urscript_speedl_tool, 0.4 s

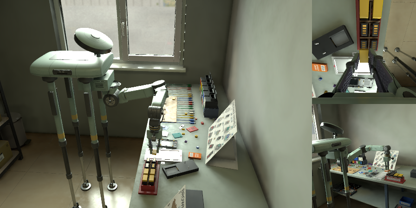R -8 901 1183, -1 100 1, -100 -1 7, 24. Base. Camera 1809, 0 46 89, 100 0 0

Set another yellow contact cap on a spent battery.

speedl(in_tool([0.078, 0.007, 0.028, 0.01, -0.02, 0.04]), a=5)
rq_move(210)
set_base([0.000, 0.000, 0.000])
